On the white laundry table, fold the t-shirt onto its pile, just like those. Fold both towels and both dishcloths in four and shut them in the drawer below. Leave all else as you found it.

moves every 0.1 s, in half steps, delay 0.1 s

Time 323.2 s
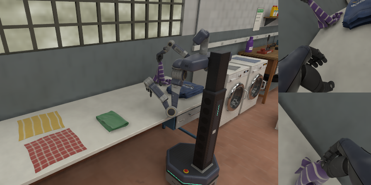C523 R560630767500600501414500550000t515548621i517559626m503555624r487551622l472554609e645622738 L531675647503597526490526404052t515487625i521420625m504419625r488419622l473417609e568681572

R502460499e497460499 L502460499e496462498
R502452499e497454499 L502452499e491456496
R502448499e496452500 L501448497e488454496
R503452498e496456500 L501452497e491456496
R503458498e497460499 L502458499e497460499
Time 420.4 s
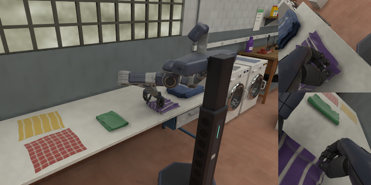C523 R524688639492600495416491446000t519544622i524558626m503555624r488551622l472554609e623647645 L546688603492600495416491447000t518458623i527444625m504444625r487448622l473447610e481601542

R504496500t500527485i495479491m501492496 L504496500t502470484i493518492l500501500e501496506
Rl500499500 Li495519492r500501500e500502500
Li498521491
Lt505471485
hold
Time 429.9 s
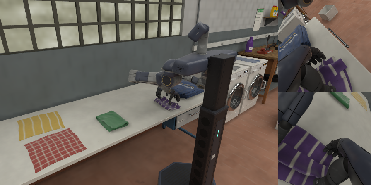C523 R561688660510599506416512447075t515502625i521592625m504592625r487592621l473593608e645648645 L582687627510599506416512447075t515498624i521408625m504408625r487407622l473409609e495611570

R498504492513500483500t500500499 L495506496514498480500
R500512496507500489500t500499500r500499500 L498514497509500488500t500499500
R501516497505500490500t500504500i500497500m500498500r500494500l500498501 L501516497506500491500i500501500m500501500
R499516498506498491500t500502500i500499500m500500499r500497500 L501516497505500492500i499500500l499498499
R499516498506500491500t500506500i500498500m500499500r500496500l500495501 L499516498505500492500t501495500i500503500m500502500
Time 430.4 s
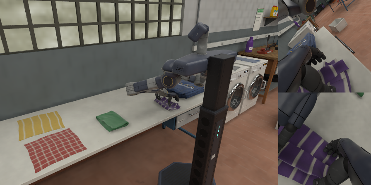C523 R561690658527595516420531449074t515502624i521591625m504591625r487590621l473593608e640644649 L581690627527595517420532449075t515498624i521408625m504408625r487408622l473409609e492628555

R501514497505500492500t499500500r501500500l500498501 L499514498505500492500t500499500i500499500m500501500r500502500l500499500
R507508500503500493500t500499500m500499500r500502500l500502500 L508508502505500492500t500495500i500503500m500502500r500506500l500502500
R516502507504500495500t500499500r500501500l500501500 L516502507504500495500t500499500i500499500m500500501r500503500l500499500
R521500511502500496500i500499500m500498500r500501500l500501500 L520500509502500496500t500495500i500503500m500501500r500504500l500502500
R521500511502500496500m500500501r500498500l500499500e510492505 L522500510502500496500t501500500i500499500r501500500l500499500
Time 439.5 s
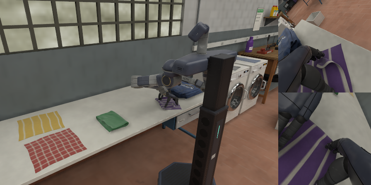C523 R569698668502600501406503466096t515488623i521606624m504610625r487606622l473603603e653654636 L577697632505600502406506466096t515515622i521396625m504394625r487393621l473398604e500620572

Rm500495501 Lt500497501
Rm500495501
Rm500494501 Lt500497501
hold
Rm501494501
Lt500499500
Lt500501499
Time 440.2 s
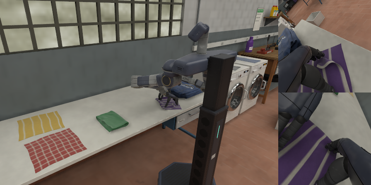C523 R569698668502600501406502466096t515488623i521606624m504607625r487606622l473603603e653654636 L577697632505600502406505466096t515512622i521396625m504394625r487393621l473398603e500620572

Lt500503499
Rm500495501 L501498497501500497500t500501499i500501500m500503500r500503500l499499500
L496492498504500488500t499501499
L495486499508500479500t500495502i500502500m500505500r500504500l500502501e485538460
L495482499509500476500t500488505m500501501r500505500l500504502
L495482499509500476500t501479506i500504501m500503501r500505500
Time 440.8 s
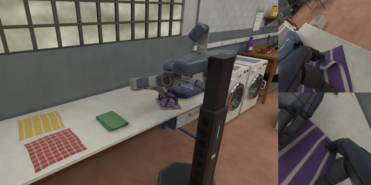C523 R569698668502600501406502466096t515488623i521606624m504606625r487606622l472603603e653654636 L577696632514599505407514467096t514513621i521401626m504397625r487396621l472398603e498624567

L495484499509500476500t500499501i500494498m500501500r500502500l500499500
Rm500497501 L497486502510500478500t500502498i500497498m500503499r500503500l500499500
L508492505507500484500t500505498m500503499l500501501
L520498506502500492500t500499499i501503499m500505500r500505500l500504502
L524500509501500495500t500496500m500505500l500504502
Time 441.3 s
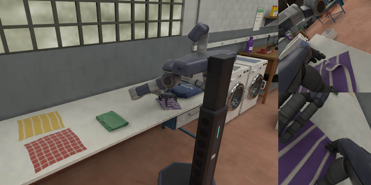C523 R569698668502600501406502466096t515488623i521606624m504606625r487606622l472603603e653654636 L577692633534593512412536469086t515504625i520404627m504401625r487402621l472400605e498636557

L524502509502500492500t500492501i500496499m500502500r500501500e514512508
L523500507502500492500t500499500i500493499m500501500r500502500
Rm500497501 L522500505503500493500t500497500i500501499m500505500r500504500l500504502
L523500503i500509499
L519500500i500509499m500505500r500503500l501504502
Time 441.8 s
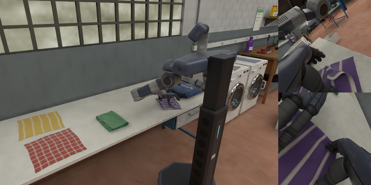C523 R569698668502600501406502466096t515488623i521606624m504606625r487606622l472603603e653654636 L584692635540591514415542470080t515499625i521402626m504406625r488407621l472405607e502639559

Rm501498501 L517500497t500496500i500499500m500502500r500503500l501503501
L518500496t500501499i500498500r500502500
L520500497t500499500i500503500m500501500r500504500l500503500
Rm500498500 L518500496t500492500i500510500m500503500r500505500l499503500
L519498489t500498500i500503500m500502500r500500501l499498499
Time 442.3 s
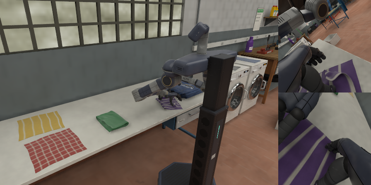C523 R569697668502600501406502466096t515488623i521606624m504606626r487606622l472603603e653654636 L589692635540591514415542470072t515497624i521409625m504411625r488412621l473412610e504640561

L519498486t500496500i500501500m500502500r500503500l499500499
L518500484t500502500i500498500m499500500r500498500l500495499
L518500484m499500500
L518500484m500500501l500496499e499496503
L518498484i500501500m501500500l499496499
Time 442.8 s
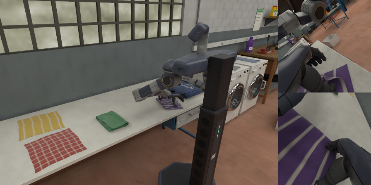C523 R569698668502600501406502466096t515488623i521606624m504606625r487606622l472603603e653654636 L594692632540591514415542470065t515493625i521413626m503413625r488413621l473414610e504641561

L519498486l499498499
L519500486t500499500r500504500l499503500
Rm500498501 L520500483t500494500i500502500m500502500r500506500l500505500
L518500484t501500500i500500499m499500500r500502500l500501500
L518498484t500501500i500501500m500501500r500499500l500501500
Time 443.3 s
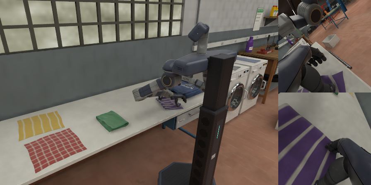C523 R569698668502600501406502466096t515488623i521606624m504606625r487606622l472603603e653654636 L599693629540591514415542470063t515492625i521414625m504413625r488416621l472415610e504640562

L519500486t500502500r500497500l500497500
L519500486e501494509
L515492486501498502500
L507472489499494505500
L502452492496492509500
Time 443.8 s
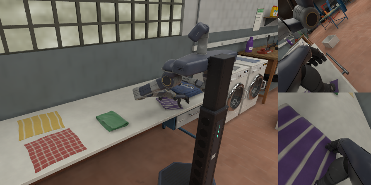C523 R569698668502600501406502466096t515488623i521606624m504606625r487606622l472603603e653654636 L604692625539591514415542469063t515492625i521415625m504414625r488414621l472412609e504638564

L500446493495492510500
L500452493496492509500e495388553
L501472495e500430531
Le503482510
L500500496
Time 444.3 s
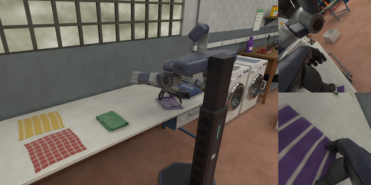C523 R569698668502600501406502466096t515488623i521606624m504607625r487606622l472603603e653654636 L604681624531594514414534462063t515492625i521415625m504414625r488414621l472412609e501613576

hold
R499496498t500501500i500499500m500499500r500496500l500498501 L491498494498500501500
R502484499t500506502i500497501m500498500r500494500l500497502 L465490484496496505500t500495500i500503500m500502500
R502472499t501514503i500492502m500494500r500493500l500496502 L437484477496492509500t500500499i500501500m499500500r500501500l500501500
R501464497t500501500i500498501m500498500r500498500l499500500 L428484474496492509500t500495500i500503500m500502500
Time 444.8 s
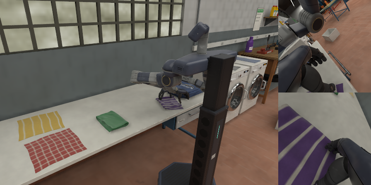C523 R569696668503600501406503466096t515490624i521604624m504605625r488602622l473600604e653654637 L601680622530595513414532461061t515491625i521415625m504415625r488414621l472412609e499610574

R498462497t500497499m500499500r500503500l499502499 L430484473495492510500t499500500i501500500r500502500l500501500e462454457
R498464497 L428484474495492510500t499500500i500499500r500501500e466452455
R501464497t500499500i500499500m500499500r500501500 L429484475495494510500t500501500i500499500m500501500r500501500l500501500
R501464497 L431484474495494510500i500501500r500501500
R499468498500504500500t500503500i500497500m500497500r500497500l500498501 L430486477495490510500t501498500i500501500
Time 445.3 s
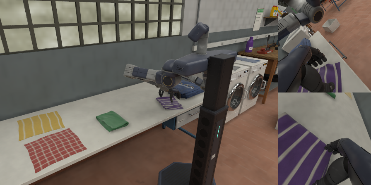C523 R569687668503600501406503466095t515492624i521602625m504602625r487603622l472601604e654651640 L580676616520597511415523453058t515490624i521416625m504416625r488416621l472414610e489597562

R496474498501510502500t500505501i500499500m500499500 L427488484495484508500t500499500e479466447
R493480497499516503500t500501500i500501500m500499500r500499500l500499500 L427492488496478505500t500498500i500501500r500501500l500501500
R492482495499520503500t500503501i500499500m500499500r500497500l501498501 L428492490495476503500t500499500m500501500
R493482497499520503500t500512501i500493501m500496500r500495500l501497502e505500497 L427492491495476503500r500501500
R493482497499520503500t500503500i500496500m500495500r500497500 L427492491496474505500m500501500
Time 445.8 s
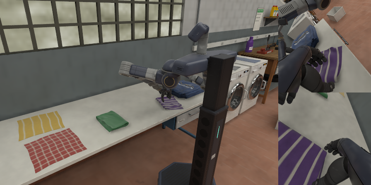C523 R567680668502600500403502477089t515496625i521600626m504600625r488600622l472599605e654651640 L559673612512599509423515438056t515488624i521418625m504417625r488417621l472415610e483588546

R492482495501520502500t500500499i501497499m500495500r500496500l500497501 L427492491496474505500i500501500m500501500r500501500
R492482498501520502500t500498499i501498499m500496500l500498501 L427492491496476505500m500501500l500501500
R493486497499516503500i500501500m500499500 L436494492496480505500
R495492496499508503500t500510501i500496501m500496500 L466496495498488501500e497506472
Rt500499500i500498500m500499500 L492498498e492534475
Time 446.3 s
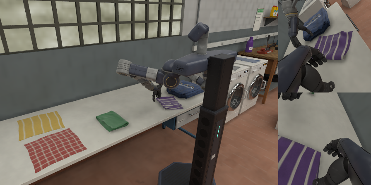C523 R565676668500600500400500495078t515501625i521594625m504594625r488594622l473593608e655652639 L539671610507600507438510422054t515488624i521419626m504418625r488418621l472417610e481582532

R502498499t500505500i500495500m500498500 Le491552473
Rt500496499i500501499m500501500 Le492560472
Le495566473
Ri500502500 L502498499e500566477
Rt500501500i500498500m500498500l500499501 Lt500499500m500501500r500501500e503572475
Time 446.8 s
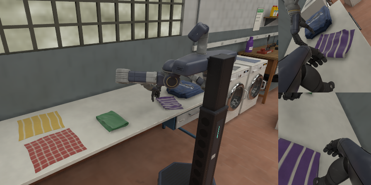C523 R565675668499600500400499496074t515503625i521592625m504592625r488594622l473594607e655652638 L538671610507600507440510421054t515488624i521419626m504418625r488418621l472417610e479595525

R499494498500506500500t500504500i500496500m500499500r500497500 L479498496499492503500e506558468
R496488498501514502500t500501500i500499500r500500499l499500500 L446494493498482504500i500501500e507522461
R493482497501518502500t500503500i500498500m500499500r500496500l500498501 L429492492496478505500e504496460
R492482495499520503500t500510500i500494500m500496500r500495500l500497501 L427492491495476503500t500499500i500501500m500501500r500501500e503482466
R494486494499522503500t500502500i500497500 L446494496497472502500i500501500l500501500e502480480
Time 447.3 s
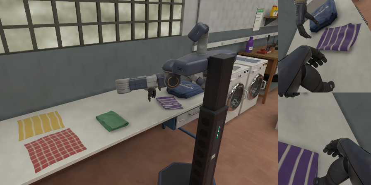C523 R564673667498600500400498504071t515504624i521590625m504591625r488592621l472593608e655653638 L528670609504600506449507415053t515487624i521419626m504419625r488419622l472417610e480605515

R495492491501522502500t500506500i500496500r500497500l500497501 L472496503498468501500i500501500m500501500
R495496489500522500500t500498500i500500501m500497500r500498500 L488498507498468501500
R497496488500522500500t500500499i500499500m500498500l500498500 L491498508498468501500t500499500i500501500m500501500r500501500
R497496488500522500500t500501500i500498500m500499500r500498500l500498500 L489496509500468500500l500501500
R497494488500522500500t500501500i500501500m500499500r500499500 L490496506500468500500t500499500i500501500l500500499
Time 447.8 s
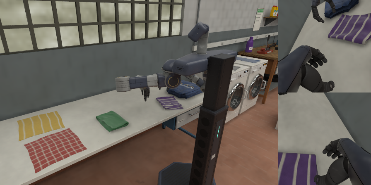C523 R562671665497600500403497525061t515509624i521585626m504586625r488586622l473588609e653655635 L518669609502600504476504403051t515486624i521420626m504420625r488420622l472418610e480601512

R497494488500522500500t500503500i500499500r500498500l500498500 L490498506498468501500l500501500
R497496488500522500500t500507500i500497500m500497500r500497500l500497500 L490498506498468501500t500499500i500501500m500501500r500501500l500501500e500522512
R497496490502522499500t500501500m500496500l500498500 L488498507500466500500t500496500i500502500e501522513
R495496489502522499500t500506500i500497500m500497500r500497500l500498500 L489498509500466500500t500499500i500501500m500501500r500501500
R497496488500522500500t500499500i500499500m500499500r500499500l499500500 L489498509500468500500
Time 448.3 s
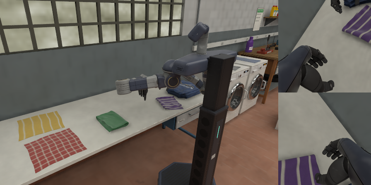C523 R561670663498600501411497546053t515515624i521582626m504583625r488583622l473584609e651658633 L515669612501600504507504400048t515484624i521422626m504421625r488421622l472419609e480607514

R497496488500522500500t500502500i500499500m500499500r500497500l500498500 L488498507500468500500m500501500r500501500l500501500
R497494488500522500500t500499500r500499500l500500499e488500503 L488498507498468501500
R497494488500522500500t500502500i500499500r500497500l500497500e487498506 L490498506498468501500t500499500i500501500m500501500r500501500
R497496490500524500500t499500500m500499500r500499500l500499500 L488496507498466501500
R495496489500524500500t500502500i500498500r500497500l500497500 L489498509498468501500m500501500r500501500l500501500
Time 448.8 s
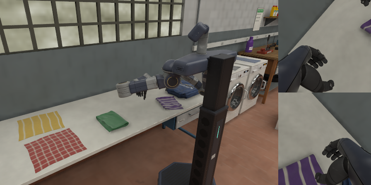C523 R560669660498600502423497564050t515516624i521580626m504582625r488580622l472582609e647659632 L511668614500600503537503407047t515484624i521422626m504423625r488422622l472420609e481613520

R497494488500522500500t500510499i500494500m500497500l500498500 L489498509500468500500
R497494488500522500500t500501500i500497500m500495500 L490498506501468502500
R499496491500514500500t500506499i500496499m500497499 L493498504499478503500e501502528
R501498497500506500500t500496501i500501500m500498500
R502500499t500496500i500501500 L502498499500498500500
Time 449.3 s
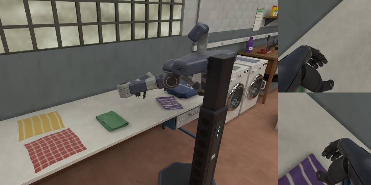C523 R558668657498600502437497578040t515521624i521576625m504577625r488577622l472579609e642659632 L508668616498600502562503421045t515483624i521423626m504424625r488423622l472421609e482617528

hold
Rt500498500
hold
hold
R503500501
hold
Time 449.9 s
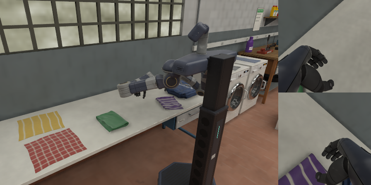C523 R558668657498600502438497578044t515517624i521577625m504577625r488577622l472579609e642659632 L508668616499600502563503422045t515483624i521423626m504424625r488423622l472421609e482616528

hold
hold
R502492499 L502494499
R502480499e500478504 L502480499e499480503
R501464497e502462503 L502464499e500462500
R502452496e498454504 L502452499e500454500
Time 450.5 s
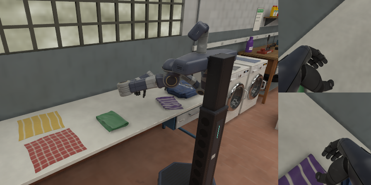C523 R558665657498600502438498578044t515517624i521577625m504577625r488577622l472579609e642658633 L508665617499600502563503422045t515483624i521423626m504424625r488423622l472421609e482615528

R503448498e495454508 L501448497e498456501
R502456499e498458504 L502456499e501460502
R502460499e498460501 L502460499e501462502
R502462499e500460500 L502462499e501462502
R502464499e501460497 L501464497e500462500
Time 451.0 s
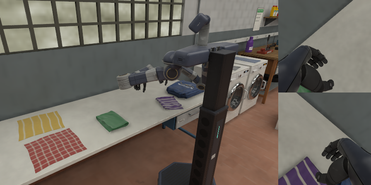C523 R559652657498600502438498578044t515517624i521577625m504577625r488577622l472579609e642646634 L508652617499600502563503422045t515483624i521423626m504424625r488423622l472421609e481603528

R502474499e502466492 L502474496e502468499
L503488498
hold
hold
R502496499
